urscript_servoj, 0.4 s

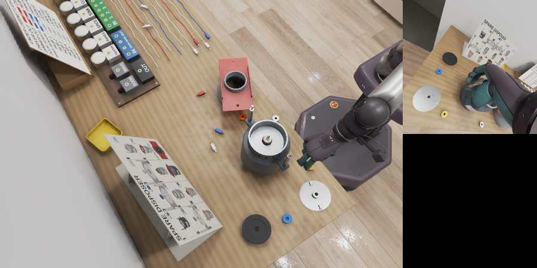R joints -39 18 -27 91 -11 39 32, 589 129 231, 0 0 -100, 98 -17 0, 36, tips 15 21 124, 23 72 125, 6 72 125, -10 40 65, -22 39 58. Torso joints 595. Base. Camera 1023 260 1207, -18 -37 -91, -85 53 -5
servoj([-0.6791, 0.3206, -0.4662, 1.5845, -0.1896, 0.6882, 0.5622])
rq_move(159)
set_thumb([0.015, 0.021, 0.124])
set_index([0.023, 0.072, 0.125])
set_middle([0.006, 0.072, 0.125])
set_ring([-0.010, 0.040, 0.065])
set_little([-0.022, 0.039, 0.058])
set_torso([0.595])
set_base([0.000, 0.000, 0.0000])

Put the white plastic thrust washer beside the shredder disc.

servoj([-0.3542, 0.3010, -0.3711, 1.4777, 0.0769, 0.7431, 0.0535])
rq_move(160)
set_ring([-0.010, 0.041, 0.066])
set_little([-0.022, 0.039, 0.059])
set_base([0.000, 0.000, 0.0005])
